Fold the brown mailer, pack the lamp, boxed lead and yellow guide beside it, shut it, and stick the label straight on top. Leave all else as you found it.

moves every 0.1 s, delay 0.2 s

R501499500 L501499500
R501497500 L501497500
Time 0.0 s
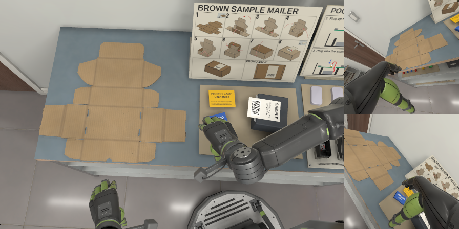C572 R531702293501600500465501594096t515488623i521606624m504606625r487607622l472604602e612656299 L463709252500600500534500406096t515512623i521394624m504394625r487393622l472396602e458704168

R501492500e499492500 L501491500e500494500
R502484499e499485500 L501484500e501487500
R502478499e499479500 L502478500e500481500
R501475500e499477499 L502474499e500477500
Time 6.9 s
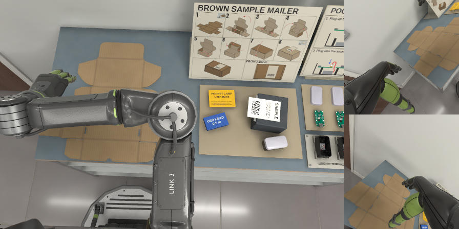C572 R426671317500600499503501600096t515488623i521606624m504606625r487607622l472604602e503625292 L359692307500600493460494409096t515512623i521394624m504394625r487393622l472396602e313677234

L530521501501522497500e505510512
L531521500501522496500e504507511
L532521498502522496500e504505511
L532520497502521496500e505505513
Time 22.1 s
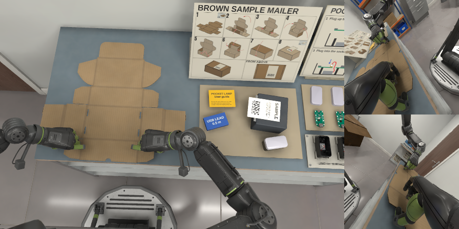C572 R478747297467594502406467506031t516514608i516577608m506543574r490540566l479539560e561706238 L410753301505600500400505506030t516485607i516423607m506457574r490460566l478461560e327694259

R493493499t499504498
R494495498 L502501498499500496500i499499501
L502500498499500491500
R495500499t499503499 L502495498499500487500
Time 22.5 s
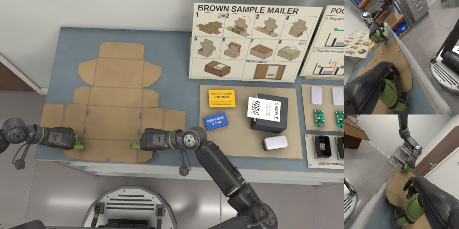C572 R478744297465594502407465506030t517515607i516577608m506543574r490540566l479539560e561705238 L410753301505600500400504506030t516485607i516422607m506457574r490460566l478461560e327694259

L502490498499500485500i500501500e494498491
L503486499499500484500t499497499
L504484499500500484500t499496498
L506484499500500489500i500500499
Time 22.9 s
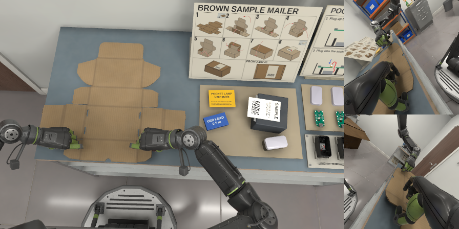C572 R477743297465594502406465506029t516516607i516577608m506543574r490540566l479539560e561705238 L411751301521598499402521505032t516485608i516422608m506457574r490460566l478461560e325694255

L509485499
R496502498500499501500t499502499 L509491499t498496498
L507497499t498496498
hold
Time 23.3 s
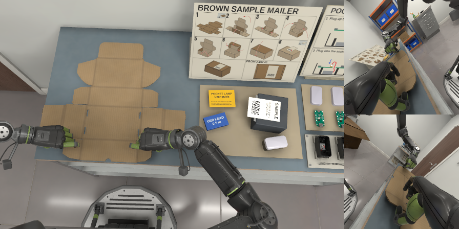C572 R477743297465594502406465506029t516516607i516577608m506543574r490540566l479539560e561705238 L412744301534594499406535505030t517485607i516422607m506457574r490460566l478461560e323693252

hold
hold
Lt498498499
R493497499500500502500t500501500 L508498499500501498500
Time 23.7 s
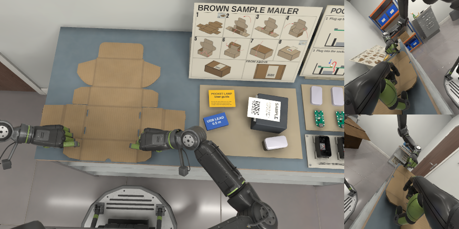C572 R477743297466594502406465505029t515517607i516577608m506543574r490540566l479539560e561705238 L412743301534594499406534505029t516483606i516422607m506457574r490460566l478461560e323693252

R488490499500500503500 L513491499500501497500
R483487499500499503500 L518487499499501496500t498499499
R480489500500499504500 L521488499
R479492500500500504500 L522492499500500496500t498500500
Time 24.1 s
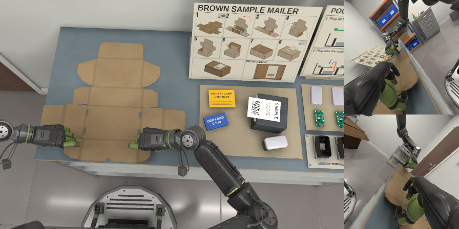C572 R476740297464593503407464506029t515516607i516577608m506543574r490540566l479539560e561705239 L413741300535593499407535505028t516483606i516422607m506457574r490460566l478461560e323693253

R478495500499500505500t501500500 L522494499500500495500t499502500
R477499501500499508500 L522498499499500492500t499503501
R477505501500500511500t502498501 L523504500499500489500
R480511500500500513500t502496501 L520510499499500487500t499504501
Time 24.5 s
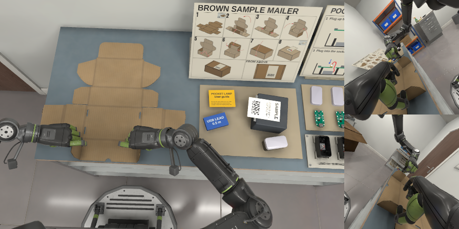C572 R467735298460591503409459505027t515519606i516577608m506543574r490540566l479539560e558708242 L422736300540592498409540505027t515481606i516422607m506457574r490460566l478461560e326695256

R483513499501500514500t501496501 L517512499500500486500
R488513499501500513500 L513514498500500487500t500502500
R491514499501500512500 L509514498500500488500t501501500
R492514499501500509500t500499500 L508514498500500491500e512516494
